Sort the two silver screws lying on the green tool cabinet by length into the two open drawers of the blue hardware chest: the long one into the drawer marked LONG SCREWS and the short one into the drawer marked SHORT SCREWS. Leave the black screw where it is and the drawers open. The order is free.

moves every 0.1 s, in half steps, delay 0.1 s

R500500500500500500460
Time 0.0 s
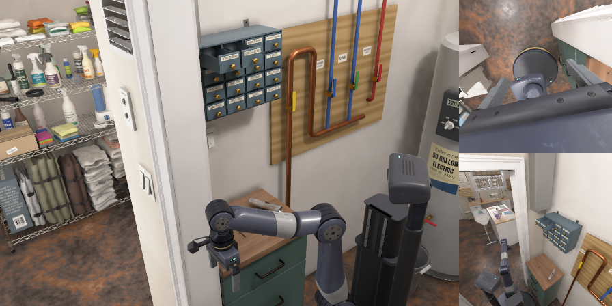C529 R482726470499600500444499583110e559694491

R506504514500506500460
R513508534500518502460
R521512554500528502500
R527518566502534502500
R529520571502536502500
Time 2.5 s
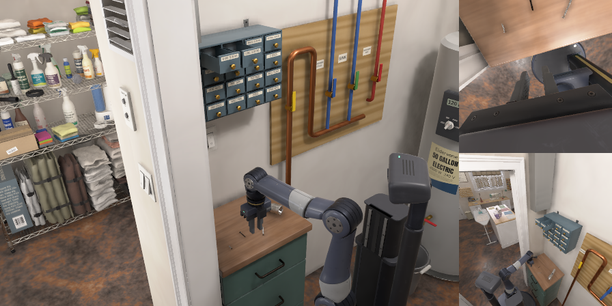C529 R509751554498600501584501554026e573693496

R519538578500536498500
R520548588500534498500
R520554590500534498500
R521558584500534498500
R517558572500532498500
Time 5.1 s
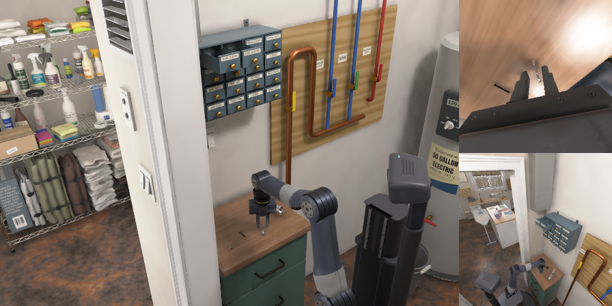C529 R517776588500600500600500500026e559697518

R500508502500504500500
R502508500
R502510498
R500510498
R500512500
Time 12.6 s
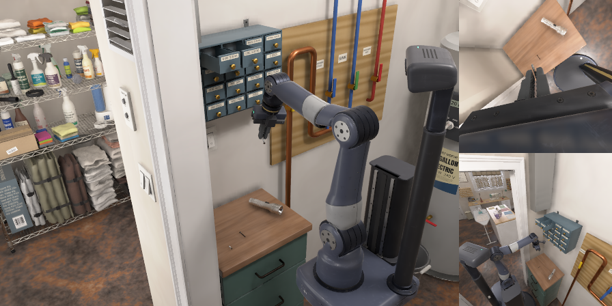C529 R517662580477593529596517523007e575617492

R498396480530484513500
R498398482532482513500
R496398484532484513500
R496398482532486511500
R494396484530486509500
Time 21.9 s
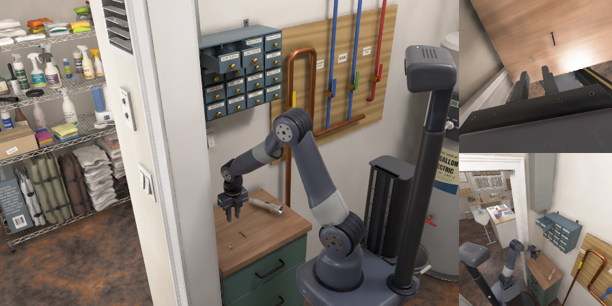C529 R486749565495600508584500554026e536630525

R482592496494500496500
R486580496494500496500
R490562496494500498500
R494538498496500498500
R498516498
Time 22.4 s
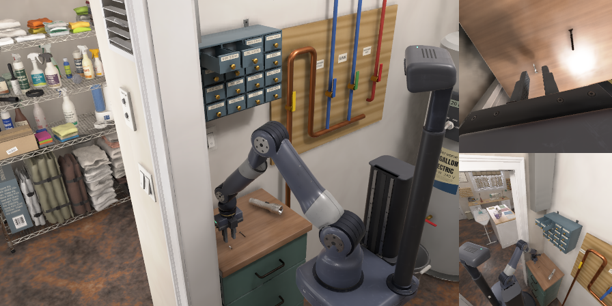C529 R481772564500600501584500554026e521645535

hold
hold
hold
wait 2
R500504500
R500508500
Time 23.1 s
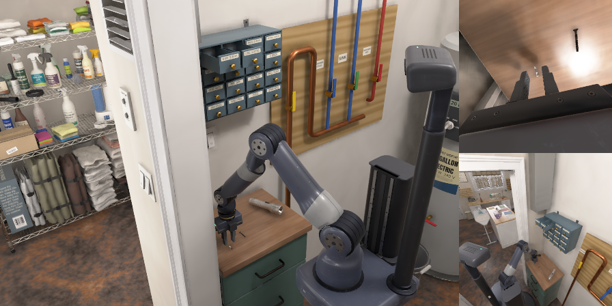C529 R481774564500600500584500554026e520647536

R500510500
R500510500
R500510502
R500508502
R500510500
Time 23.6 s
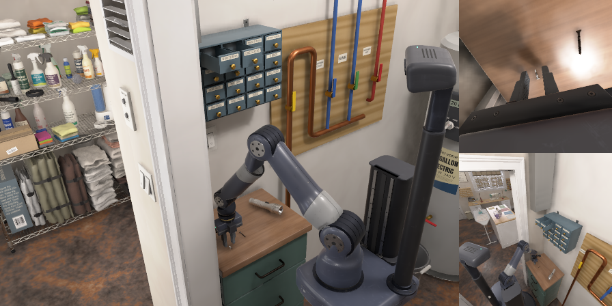C529 R481777565500600500584500554026e518649537

R500510498
R500510498
R500508498
R502508498
R502508500
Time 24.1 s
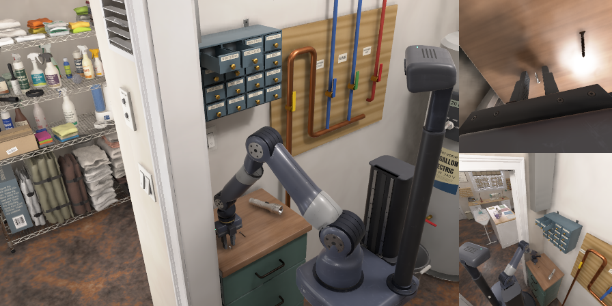C529 R480780565500600500584500554026e517651538

R500498500
hold
R502500498
hold
hold
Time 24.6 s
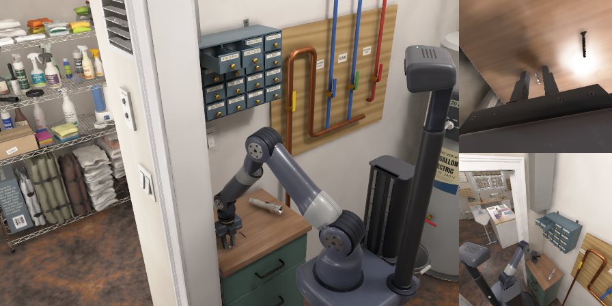C529 R480780565500600500584500554026e517651538

hold
R502498500500500500474
hold
hold
hold
hold
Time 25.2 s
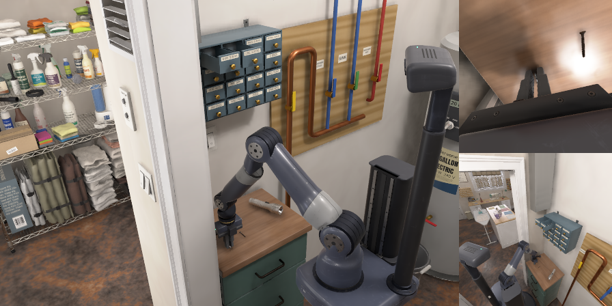C529 R481780565500600500584500554008e517651538

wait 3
R500498498
R500484498
R502462498
R502436500
R500418500
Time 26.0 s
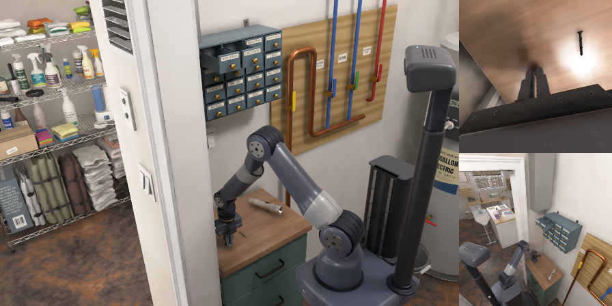C529 R480776565500600500584500554007e519648537

R500420500
R500430498
R500456498
R500480500
hold
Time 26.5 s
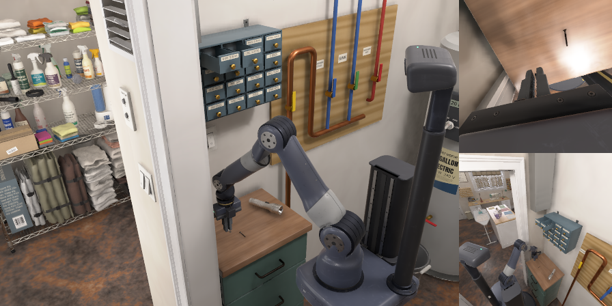C529 R481758565500600500584500554007e527638530

hold
hold
hold
R506470496504500504500
R510438494508498508500
R514416494510498510500
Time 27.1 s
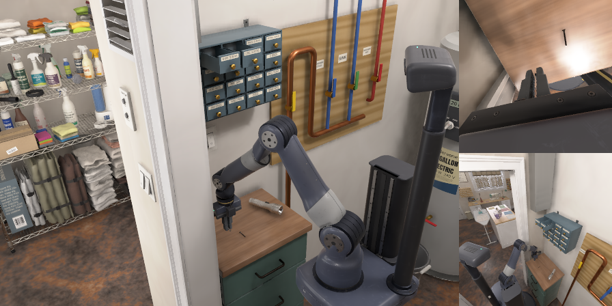C529 R481755565499600501584500554007e529636529

R516408494510498510500
R516398494512496510500
R516396494514496512500
R516392494514496512500
R518394494514498512500
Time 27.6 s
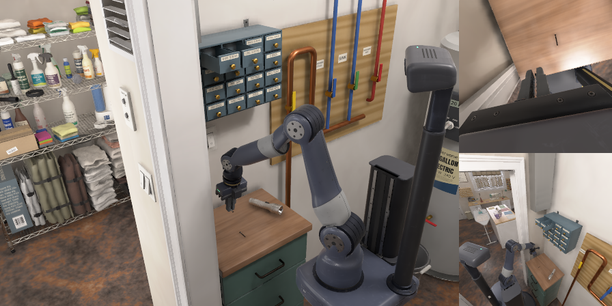C529 R485729563488598512582503557007e547623515

R516394494514498512500
R516392494514496512500
R516392494514496512500
R516394494514496510500
R516392494516496512500
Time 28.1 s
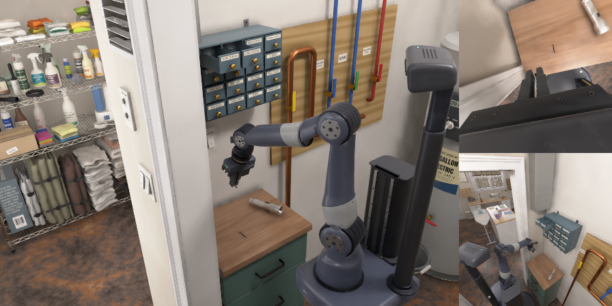C529 R490700562476594524580505560007e567617500

R516390494516498512500
R514390496516498512500
R514394496516496512500
R514392496518496514500
R514392498518496514500
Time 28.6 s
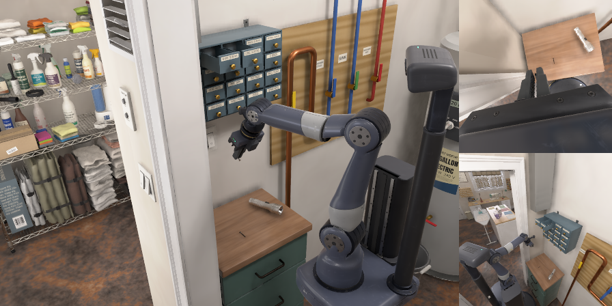C529 R494670560464586537577505563007e582617488

R514390498520496514500
R514390498520498514500
R512390498518498512500
R512394498514496510500
R512390500514498510500
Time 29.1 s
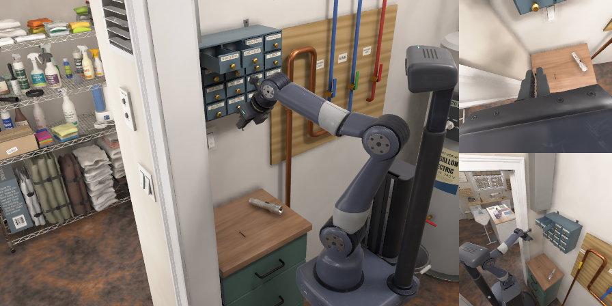C529 R498640559452573549575504566007e591619482

R512390500512498510500
R510392502512498508500
R508390504512498508500
R508390506514498510500
R506390510516498510500
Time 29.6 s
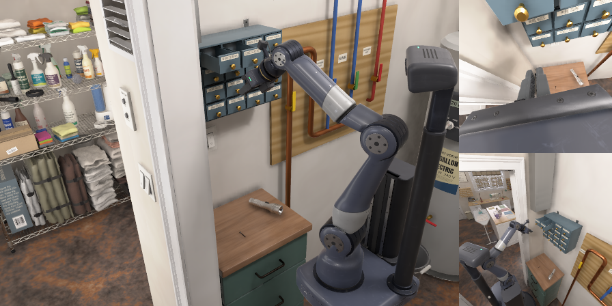C529 R502610559445562556573503568007e589619482

R504386512518498512500
R498392518518498512500
R483406534516498512500
R465426549512500510500
R451458561508500506500
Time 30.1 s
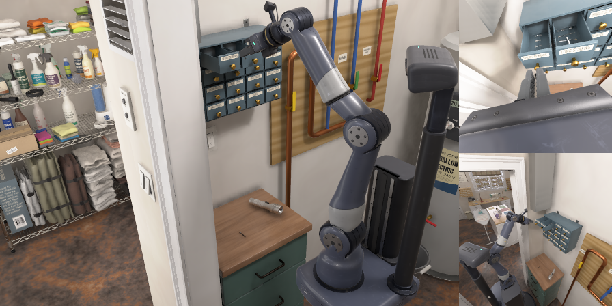C529 R502581564438547563571501570007e578617490

R445484563
R445506563
R449520557498500498500
R455536551494500494500
R461550543490500490500
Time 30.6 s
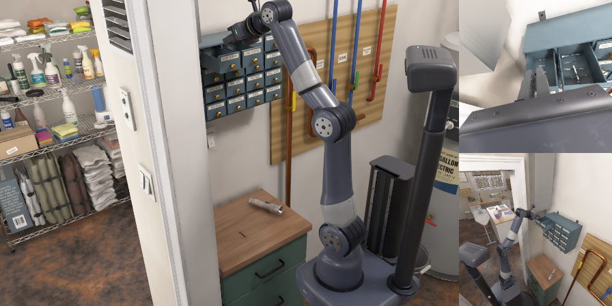C529 R489577580437544564571500570007e561618507

R469554531488500488500
R478552524486500488500
R486540516490500490500
R490528512492500492500
R496516504
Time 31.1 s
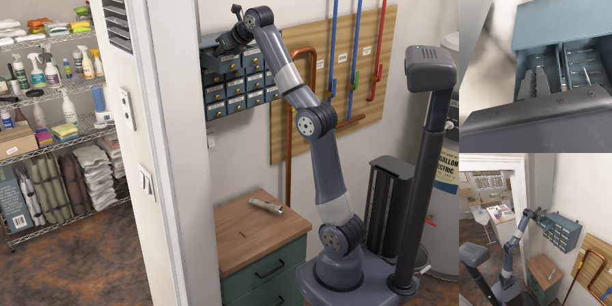C529 R481590588442557559571500570007e553622516

hold
hold
R500498498
hold
hold
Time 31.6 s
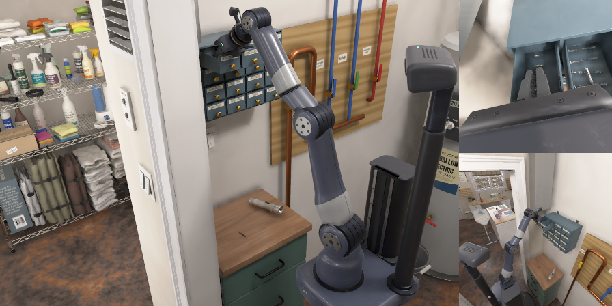C529 R480592589443559558571500570007e551622518

R500500498500500500510
hold
hold
hold
R502496498
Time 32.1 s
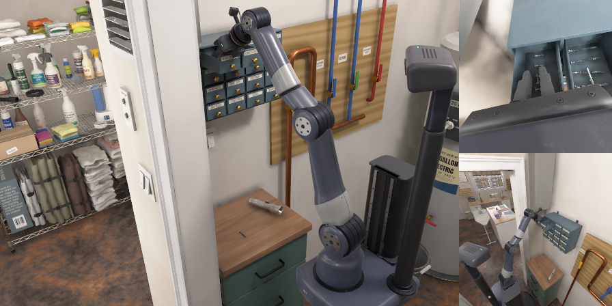C529 R480592589443559558571500570017e551622518

R508484490504500504500
R516468482508500506500
R527452470510500508500
R531448463510500510500
R541452451510500510500
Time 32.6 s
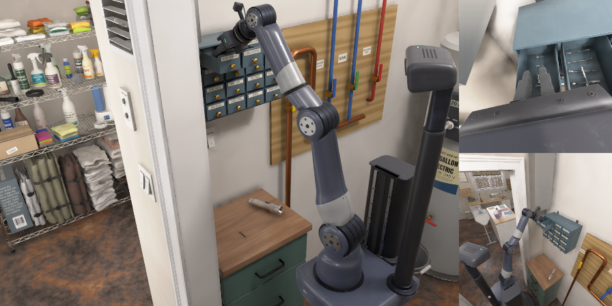C529 R484586586441554560571500570017e555621514

R553458439510500510528
R561474431506500506500
R559490431504500502500
R555498435502500502500
R551500441
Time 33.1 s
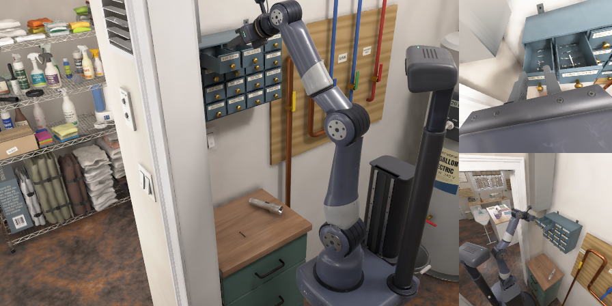C529 R498577570438545564571500570036e572617496

R541500451
R531500465
R516500482
R504500494
R498502500500500500500
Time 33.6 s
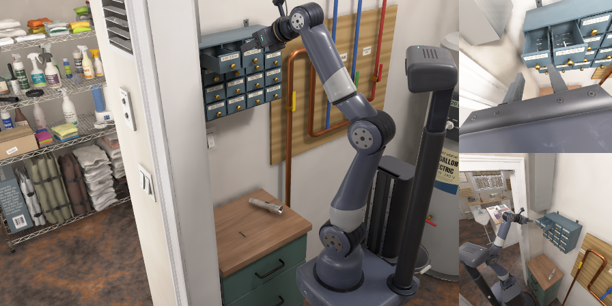C529 R508577558437544564571500570045e583617486

hold
hold
hold
hold
hold
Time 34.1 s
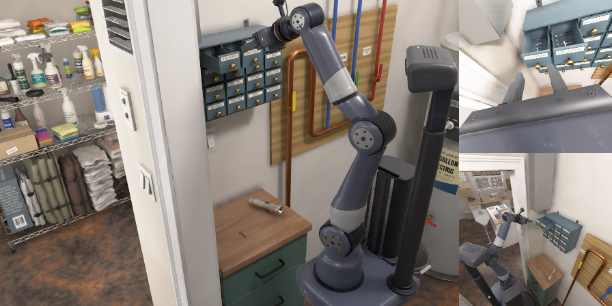C529 R508577558437544564571500570045e583617486

hold
hold
hold
hold
hold
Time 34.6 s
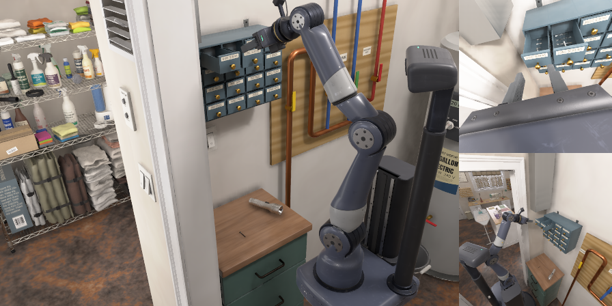C529 R508577558437544564571500570045e583617486

done
